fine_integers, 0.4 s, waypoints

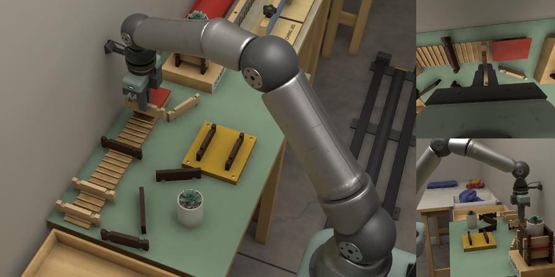R 610 -200 93, 0 0 -100, -1 -100 0, 8. Camera 113 688 1135, 23 -61 -76, -93 -37 2
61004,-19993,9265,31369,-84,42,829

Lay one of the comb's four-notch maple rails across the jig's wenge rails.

45810,-16907,10038,31385,-91,-34,29
